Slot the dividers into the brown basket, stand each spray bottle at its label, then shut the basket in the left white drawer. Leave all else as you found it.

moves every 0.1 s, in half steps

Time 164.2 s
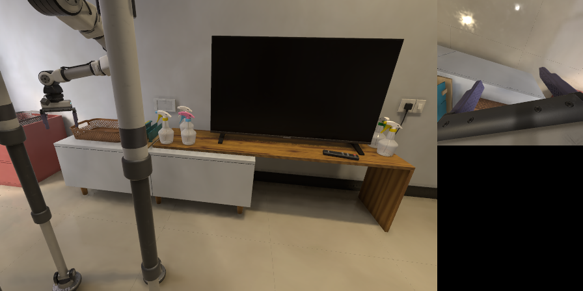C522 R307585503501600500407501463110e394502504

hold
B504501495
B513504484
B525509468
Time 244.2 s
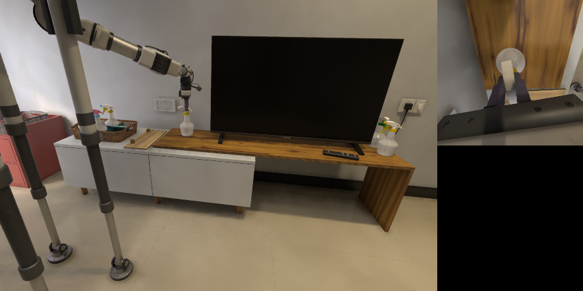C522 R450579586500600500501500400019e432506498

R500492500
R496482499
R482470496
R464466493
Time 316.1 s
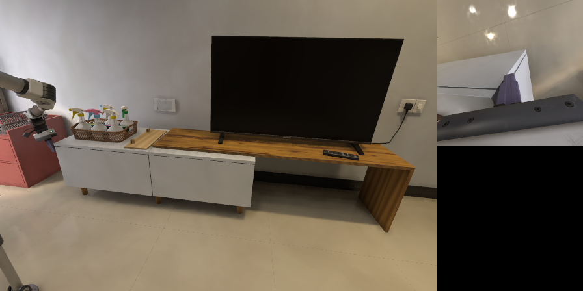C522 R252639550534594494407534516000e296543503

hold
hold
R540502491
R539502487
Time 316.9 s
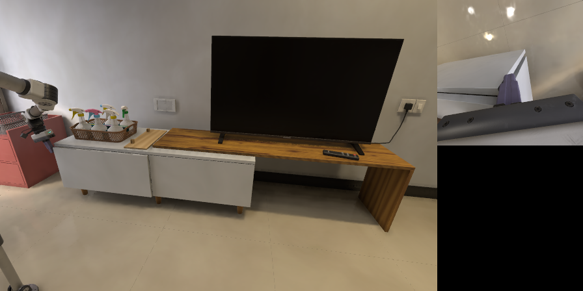C522 R251639546533594495407533516000e299544501

R534504466
R537504482
hold
hold
R536504490
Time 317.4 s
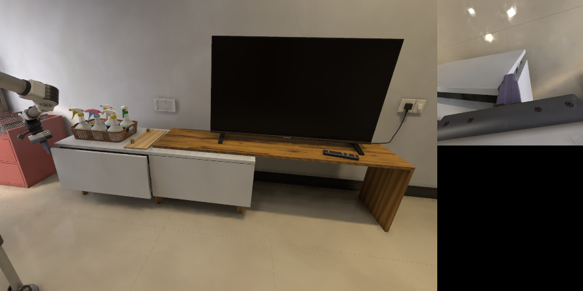C522 R251639543533594495407533516000e300545500

R531504480
R526504459
R520504441e514504492
R515504420e517506489
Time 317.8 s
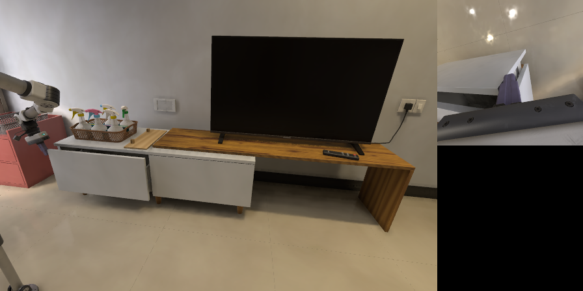C522 R250639536534594495407534516000e302546499

R511504408496504488500e520510486
R509504397e520516482
R508504392e518518479
R508504392e517520478
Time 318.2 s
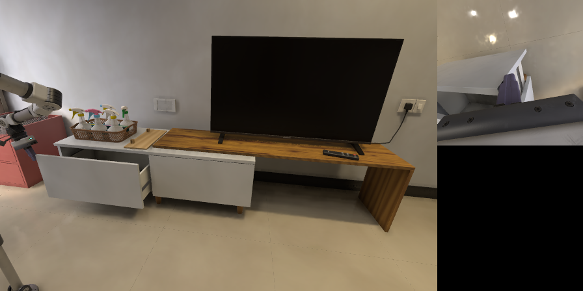C522 R246639517534594495408535517000e307548496

R508504392e512520479
R508506392e508522479
R507506390e503524480
R509506390e501526481
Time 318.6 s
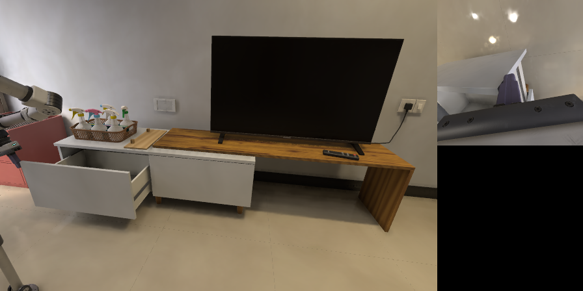C522 R243639496534594495408535517000e308553492

R508506392e496526482
R509506401
R511506412
R515506431
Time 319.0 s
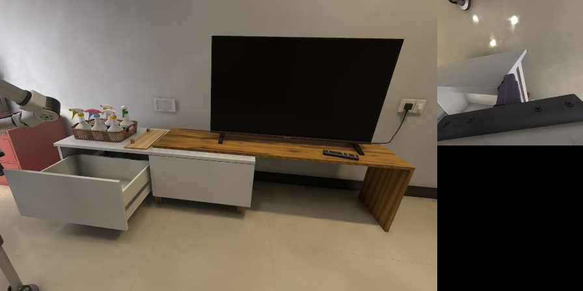C522 R240639478534594495408534517000e306558488

R518506445
R520506463
R522506474
R525506486
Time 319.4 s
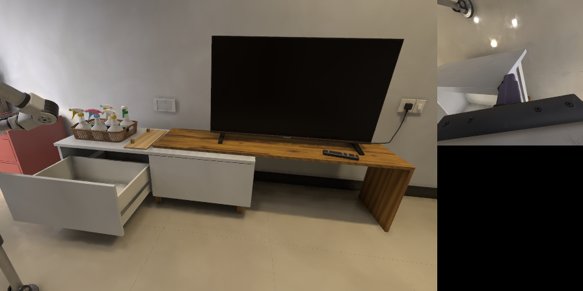C522 R238638469534594495408534517000e305561486

hold
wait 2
R521504495
R514500497
R502488501
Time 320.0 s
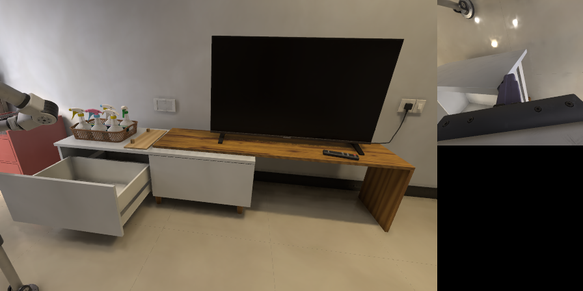C522 R238638469535594494408535517000e305561486

R487470506e477496515
R478444513e469474537
R477432521500500496532e467448558
R490426537503500499500e478422569
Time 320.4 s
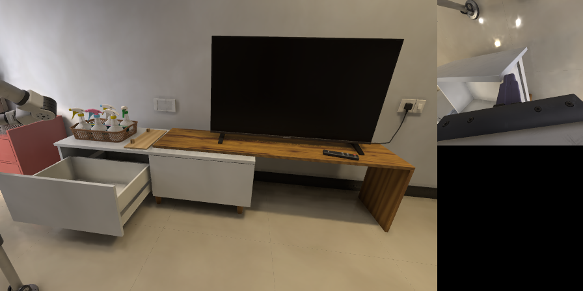C522 R236631471538592493409538517000e300556493

R505426555506500500500e494404566
R519430575508498501500e515400552
R525436588508498501500e531414531
R530440597508498501500e542430514
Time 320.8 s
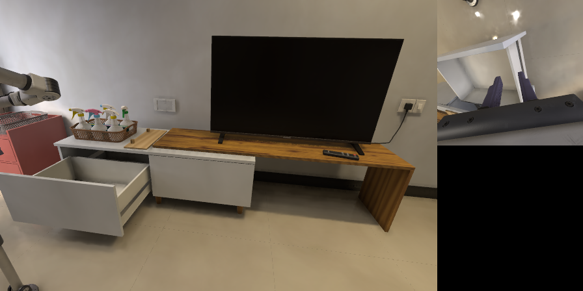C522 R238614486537593499409537518032e302536504

R532440597510498502500e543436505
R532440597510498502500e542436503
R530440597510496502500
R530440597510496502500
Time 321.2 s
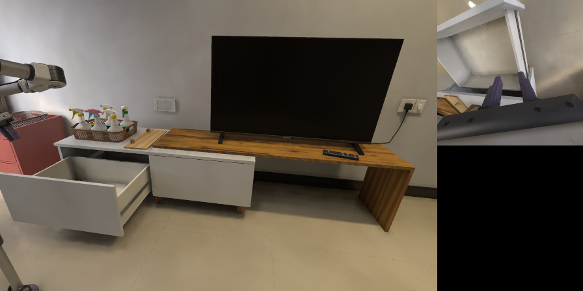C522 R244601507536593506408534519032e311523505

R532440597510498502500
R532440597512498502500e530444494
R530440597512496502500e523442496
R530438597510496502500
